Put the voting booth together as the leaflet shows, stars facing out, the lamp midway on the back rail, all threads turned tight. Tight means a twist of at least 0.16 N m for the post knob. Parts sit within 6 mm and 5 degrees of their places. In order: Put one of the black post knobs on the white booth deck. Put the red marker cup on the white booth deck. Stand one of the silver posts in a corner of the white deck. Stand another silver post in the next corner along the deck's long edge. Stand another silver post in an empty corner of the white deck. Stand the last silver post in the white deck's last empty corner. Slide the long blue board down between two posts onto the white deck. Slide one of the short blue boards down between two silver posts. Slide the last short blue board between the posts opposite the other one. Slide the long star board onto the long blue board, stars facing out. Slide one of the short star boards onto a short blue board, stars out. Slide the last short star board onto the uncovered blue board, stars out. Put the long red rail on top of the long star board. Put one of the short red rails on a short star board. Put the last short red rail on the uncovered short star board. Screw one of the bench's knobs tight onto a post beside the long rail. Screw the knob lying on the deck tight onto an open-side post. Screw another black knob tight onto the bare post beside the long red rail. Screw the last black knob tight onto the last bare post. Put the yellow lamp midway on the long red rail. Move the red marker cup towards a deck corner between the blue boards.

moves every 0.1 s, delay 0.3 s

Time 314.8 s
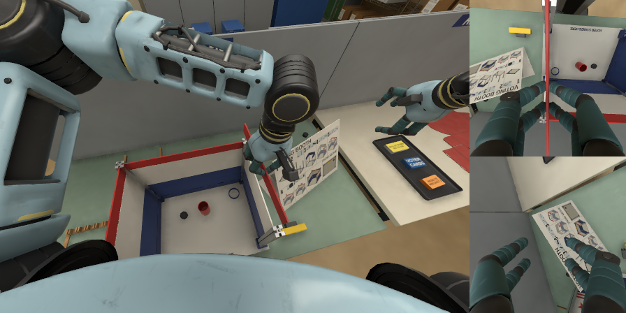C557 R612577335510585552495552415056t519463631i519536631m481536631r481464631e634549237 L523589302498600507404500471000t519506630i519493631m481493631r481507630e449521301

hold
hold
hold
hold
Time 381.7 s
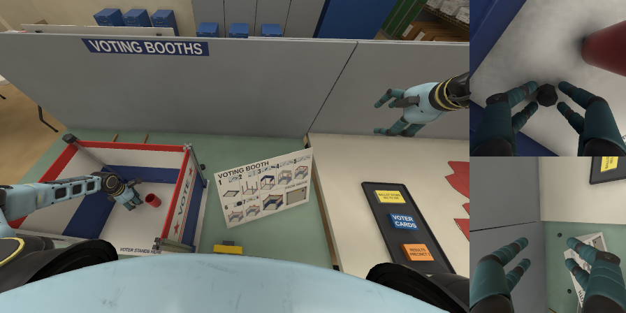C556 R612578335510585552495552415056t519463631i519536631m481536631r481464631e634550238 L386689311501600500566499425030t518523631i519477631m481477631r481523631e387573265

Lt500495500i500505500m500505500r500495500
hold
Lt500495500i500505500m500505500r500495500
Lt500495500i500505500m500505500r500495500
Lt500495500i500505500m500505500r500495500
Lt500495500i500505500m500505500r500495500
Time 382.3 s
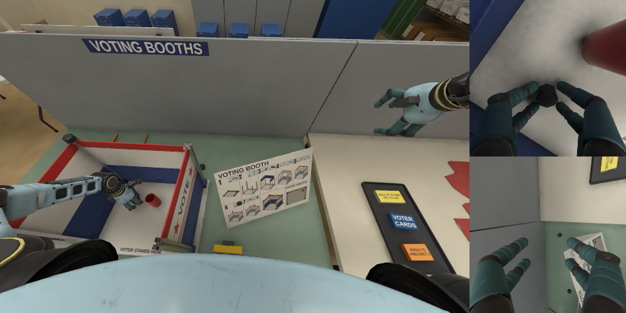C556 R612578335510585552495552415056t519463631i519536631m481536631r481464631e634550238 L386690311501600500566499425024t518520631i519480631m481480631r481520631e387573265

Lt500495500i500506500m500505500r500495500
Lt500498499i500504499m500503499r500497499
Lt500494497i500511495m500510496r500490496
Lt500490495i500517492m500517492r500483492
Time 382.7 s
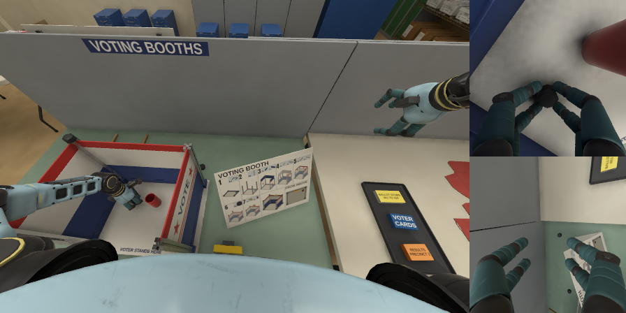C556 R612578335510585552495552415056t519463631i519536631m481536631r481464631e634550238 L386690311501600500566499425014t518515631i519485631m481484631r481515631e387573265

Lt500488495i500519491m500519491r500481491
Li500516492m500517492r500483492
L500491500
L500477500501500500500
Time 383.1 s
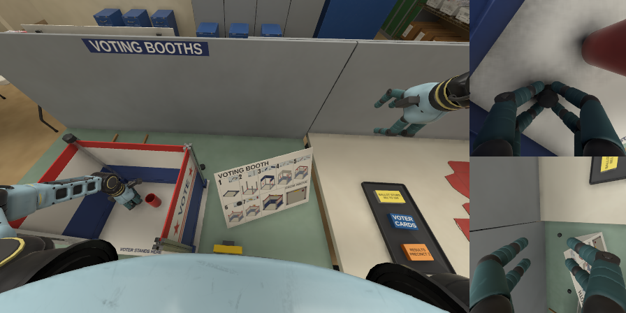C556 R612578335510585552495552415056t519463631i519536631m481536631r481464631e634550238 L386690311501600500566500425008t519512630i519488630m481487630r481513631e387573265

L501459499
L503444498501501501500
L510434496500503501500
L518426496500506500500
